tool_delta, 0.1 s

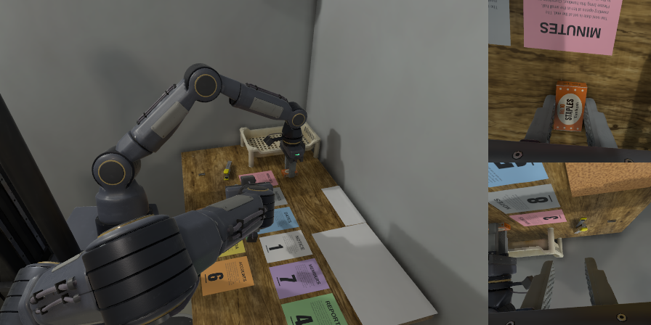R -12 515 627, -12 48 87, -99 0 -14, 33. L 149 638 868, 0 100 0, -22 0 98, 30. Base. Camera 1572, -1 57 82, 100 3 0

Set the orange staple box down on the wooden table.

R500500500 L500500500500500500512 B500500500
